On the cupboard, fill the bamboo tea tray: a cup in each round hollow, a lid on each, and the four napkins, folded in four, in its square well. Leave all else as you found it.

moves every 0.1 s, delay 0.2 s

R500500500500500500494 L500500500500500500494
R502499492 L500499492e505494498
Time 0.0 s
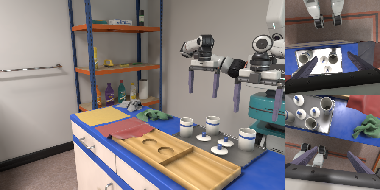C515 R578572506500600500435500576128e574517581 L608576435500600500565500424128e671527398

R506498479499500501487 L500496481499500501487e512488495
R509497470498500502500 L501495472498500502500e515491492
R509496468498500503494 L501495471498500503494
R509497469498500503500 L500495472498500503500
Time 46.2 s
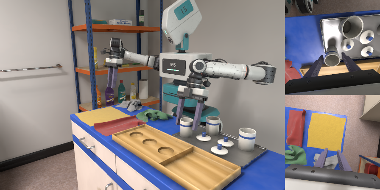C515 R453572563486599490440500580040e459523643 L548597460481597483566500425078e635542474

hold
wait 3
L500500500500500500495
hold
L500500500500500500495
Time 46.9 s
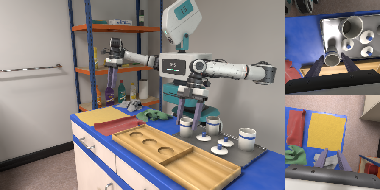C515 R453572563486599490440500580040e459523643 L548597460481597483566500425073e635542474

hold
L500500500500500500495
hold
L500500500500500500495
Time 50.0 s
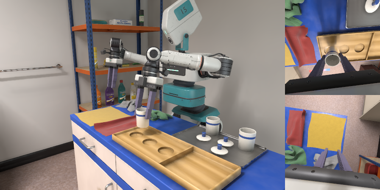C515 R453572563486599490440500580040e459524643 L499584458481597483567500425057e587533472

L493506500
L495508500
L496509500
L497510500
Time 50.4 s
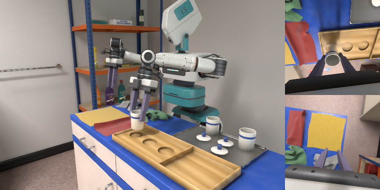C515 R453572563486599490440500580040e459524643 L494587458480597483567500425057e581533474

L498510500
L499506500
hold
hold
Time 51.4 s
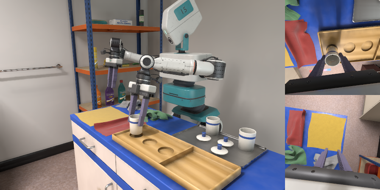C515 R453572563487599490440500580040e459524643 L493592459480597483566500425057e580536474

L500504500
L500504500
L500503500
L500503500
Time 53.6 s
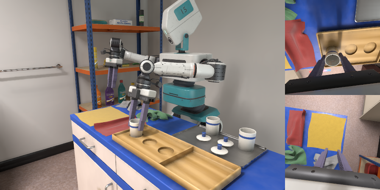C515 R453572563486599490440500580040e459524643 L493597459480597483566500425057e581538474

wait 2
L501490500
L501480501500500499500
L502477502
L502479502500500500503
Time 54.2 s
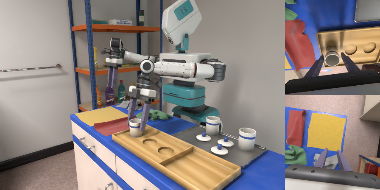C515 R453572563486599490440500580040e459524643 L493596459480597483566500425074e581537474

L503483502
L504486503
L507490503
L511492502500500500505
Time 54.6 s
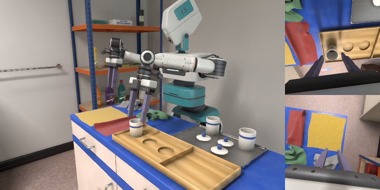C515 R453572563487599490440500580040e459524643 L494587459481597483566500425074e581533474

L518493502
L524493502
L530494501
L534495501500500499503
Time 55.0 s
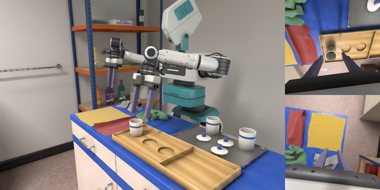C515 R453572563487599490440500580040e459524643 L499582461481597483566500425079e586532473

L537495500
L539495500
L540497500501500500500
L540498501501500500503
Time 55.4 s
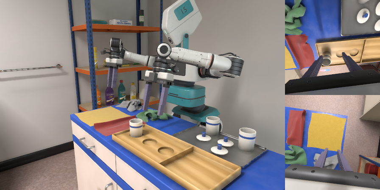C515 R453572563487599489440500580040e459524643 L513579461481597482566499425082e599532470

L539498501
L537499501
L536500501
L536501502
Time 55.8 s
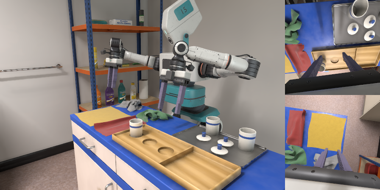C515 R453572563487599489440500580040e459524643 L531578461480596483566500425085e616535470

L539501502
L541502502
L542503502
L542504502
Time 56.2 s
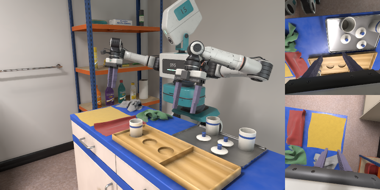C515 R453572563487599489440500580040e459524643 L547578462480596483566500425085e632538473

L540504502
L537505503
L533506503
L528506501
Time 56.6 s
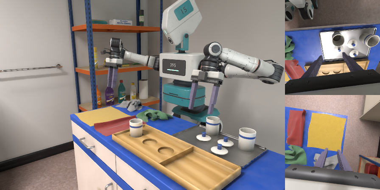C515 R453572563487599489440500580040e459524643 L565580462480596483566500425085e648542481

L519507501
L512508501
Re500500501 L506510500e505506505
L502513500500500499497
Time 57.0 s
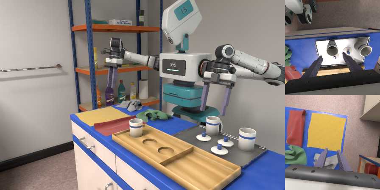C515 R453572563487599489440500580040e459524643 L577583463480597483566500425085e659545489

L500516499
L499520499500500500500
L499522499
L499522500
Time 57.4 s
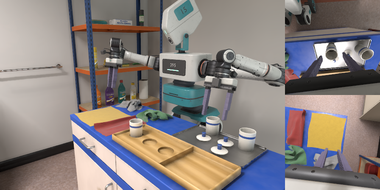C515 R453572563487599490440500580040e459524643 L579588463481597483566499425085e661547491

L500514500500500500495
hold
hold
hold
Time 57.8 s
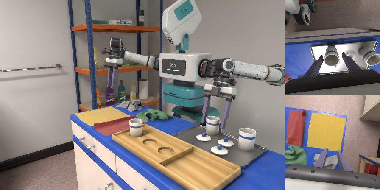C515 R453572563486599490440500580040e459524643 L579597463481597483566500425080e663547492

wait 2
L499500500500500500495
hold
L500500500
L500500500500500500495
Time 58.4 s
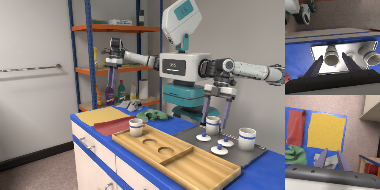C515 R453572563486599490440500580040e459524643 L579597463481597483566500425080e663547492

hold
L500500500500500500495
hold
L500500500500500500495
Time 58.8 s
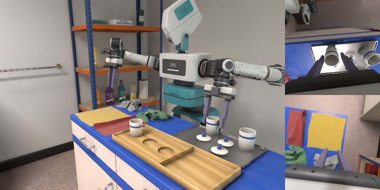C515 R453572563486599490440500580040e459524643 L579597463481597483566500425065e663547492

hold
L500500500500500500495
hold
L500500500500500500495
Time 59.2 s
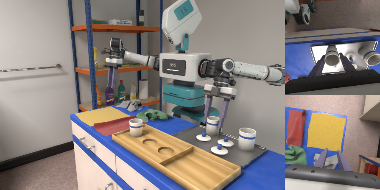C515 R453572563486599490440500580040e459524643 L579597463481597483566500425057e663547492

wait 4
L500491500
L499483500500500501500
L499480500
L498481499
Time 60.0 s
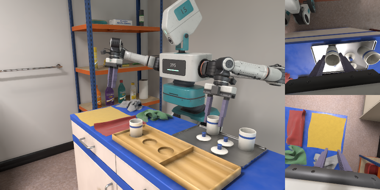C515 R453572563486599490440500580040e459524643 L579594463481597483566500425056e662547492

L497484499
L496487499
L492490497
L487492496
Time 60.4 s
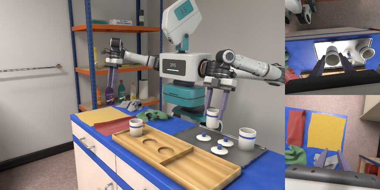C515 R453572563486599490440500580040e459524643 L578587463480597483566500425056e660546490

L480493493
L473494491
L467494490
L464495489
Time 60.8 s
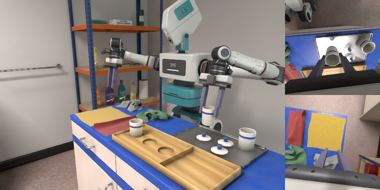C515 R453572563486599490440500580040e459524643 L570583460481597483566500425056e655544485

L462496487
L461496487e467489485
L462497488
L464497488
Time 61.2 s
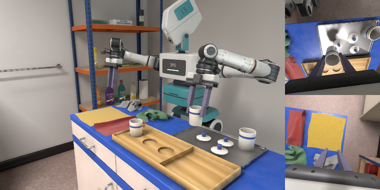C515 R453572563486599490440500580040e459524643 L554581455481597484566500425056e640540476

L465499489
L465500489
L464502489
L463502488
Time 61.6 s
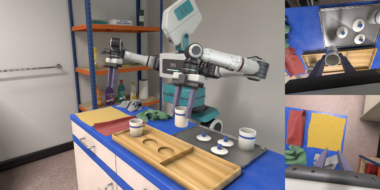C515 R453572563486599490440500580040e459524643 L538581450481597483566500425056e625536471

L463503488
L464504488
L468504489
L472504491
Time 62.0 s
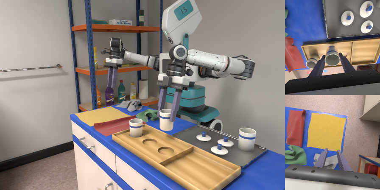C515 R453572563486599490440500580040e459524643 L524582446481597484566500425056e609535469

L478505493
L483505495
L489505496
L493507498
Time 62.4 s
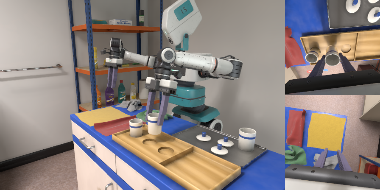C515 R453572563486599490440500580040e459524643 L511584442481597483566500425056e596535470

L496509498
L497510499
L497510499
L498510500
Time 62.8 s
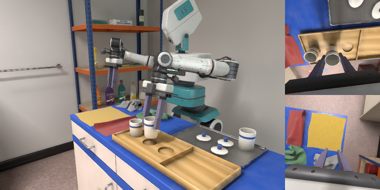C515 R453572563486599490440500580040e459524643 L508588440481597483566500425056e593536471

L499507500
hold
hold
hold
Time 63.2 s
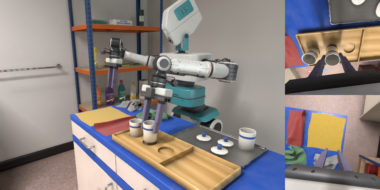C515 R453572563487599490440500580040e459524643 L507592440481597483566500425056e592538471

hold
L499501500
L499503500
L499504500
L500503500
L500503500
L500503500
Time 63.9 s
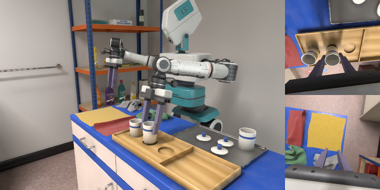C515 R453572563487599490440500580040e459524643 L507593440480597483566500425056e592538471

L500504500
L500504500
L501503500
L500503500
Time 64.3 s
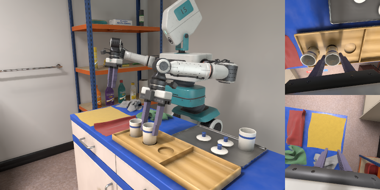C515 R453572563486599490440500580040e459524643 L507594440480597483566500425056e592539470

L500504500
L500504500
L500503500
L500503500
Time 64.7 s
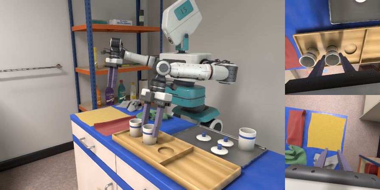C515 R453572563487599490440500580040e459524643 L507596440481597483566500425056e592539470

L500500500
hold
hold
hold
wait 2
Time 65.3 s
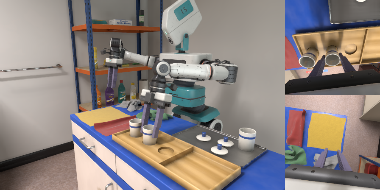C515 R453572563487599490440500580040e459524643 L507596440480597483566500425056e592540470

L500500500500500500517
hold
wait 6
L501490501
L501480501500500500503
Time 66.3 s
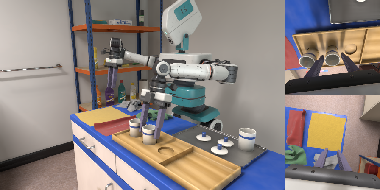C515 R453572563486599490440500580040e459524643 L507596440480597483566500425073e592540470

L501477502
L502480502
L503483502
L504486503
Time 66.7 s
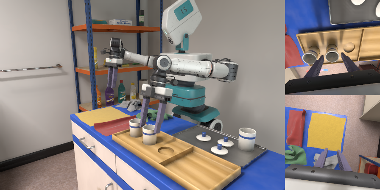C515 R453572563486599490440500580040e459524643 L507590441480597483566500425076e592537471

L508489502
L512492501
L519494499500499500503
L526494497500500500504
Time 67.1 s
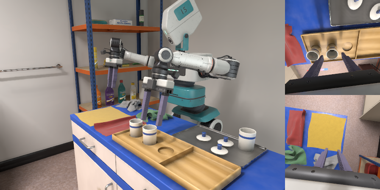C515 R453572563487599490440500580040e459524643 L509583442480597483566500425076e594535471

L533494495
L537495494501500500505
L541496493
L543496493
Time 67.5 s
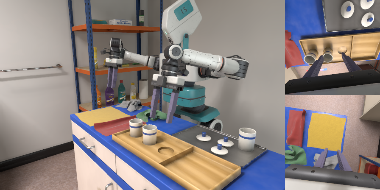C515 R453572563487599489440500580040e459524643 L520581440480596482566500425080e604535469

L544497492
L544498492500500499503
L542498493
L540499494
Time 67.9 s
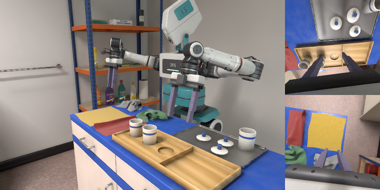C515 R453572563487599489440500580040e459524643 L539579437480596483566501425081e620537470

L539500495
L540501495
L542501494
L545503494
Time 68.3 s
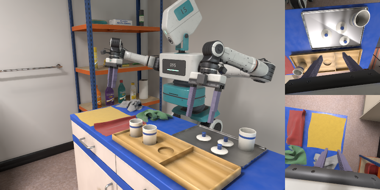C515 R453572563487599489440500580040e459524643 L557578434480597483566500425084e634539474

L546504494
L546504495500500500500
L538504497
L520502499500499500500
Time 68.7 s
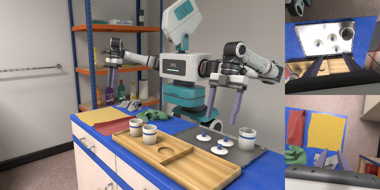C515 R453572563487599489440500580040e459524643 L576579432480597483566500425084e648542481

L505501499
hold
hold
hold
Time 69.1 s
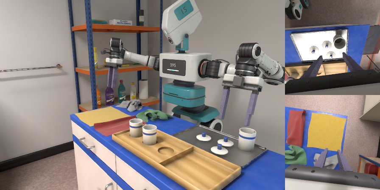C515 R453572563487599489440500580040e459524643 L586580431480596483567500425084e655544485

L500500500500500499495
hold
L500500500500500500500
hold
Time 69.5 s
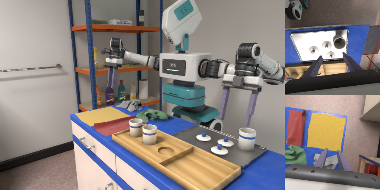C515 R453572563486599490440500580040e459524643 L586580430481597483567500425084e654544485

hold
L500500500500500500495
hold
L500500500500500500495
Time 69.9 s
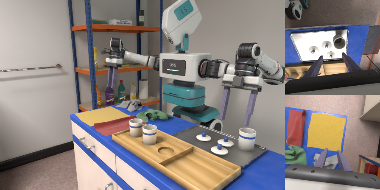C515 R453572563486599490440500580040e459524643 L586580430481597483567500425074e654544485

hold
L500500500500500500495
hold
L500500500500500500495
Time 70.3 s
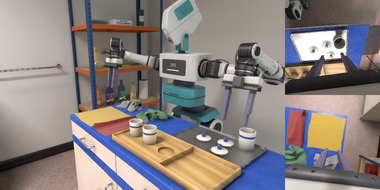C515 R453572563486599490440500580040e459524643 L586580430481597483567500425064e654544485

hold
L500500500500500500495
hold
L500500500500500500495
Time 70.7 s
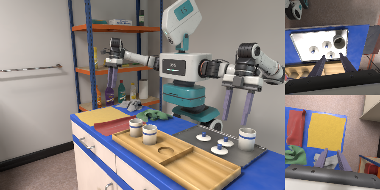C515 R453572563486599490440500580040e459524643 L586580430481597483567500425059e654544485

hold
L500500500500500500495
hold
L500500500500500500495
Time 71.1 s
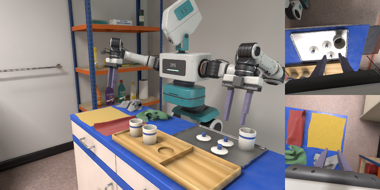C515 R453572563486599490440500580040e459524643 L586580430481597483567500425049e654544485

hold
L500500500500500500495
hold
L500500500500500500495
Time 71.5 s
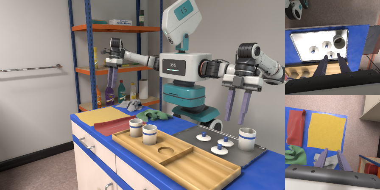C515 R453572563486599490440500580040e459524643 L586580430481597483567500425034e654544485

hold
L500500500500500500495
hold
L500500500500500500495
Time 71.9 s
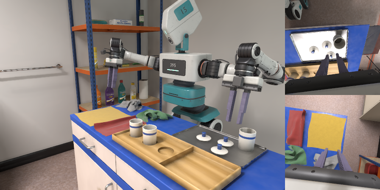C515 R453572563486599490440500580040e459524643 L586580430481597483567500425024e654544485

hold
L500500500500500500495
hold
L500500500500500500495
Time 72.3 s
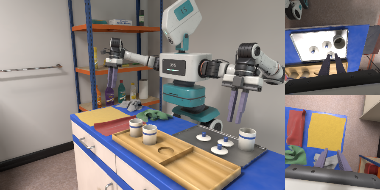C515 R453572563486599490440500580040e459524643 L586580430481597483567500425014e654544485

hold
L500500500500500500497
hold
L500500500500500500497
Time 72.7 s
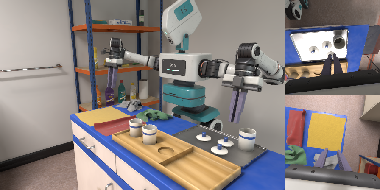C515 R453572563486599490440500580040e459524643 L586580430481597483567500425002e654544485

hold
hold
L506500500500495500518
L511500499500489500535
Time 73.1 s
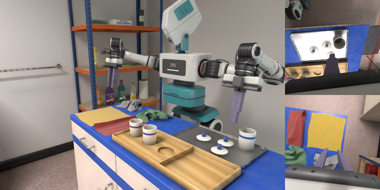C515 R453572563486599490440500580040e459524643 L586580430481597483567500425000e654544485

L513500499500487500500
L512500499500488500540
L511500498500488500540
L510501498500487500539
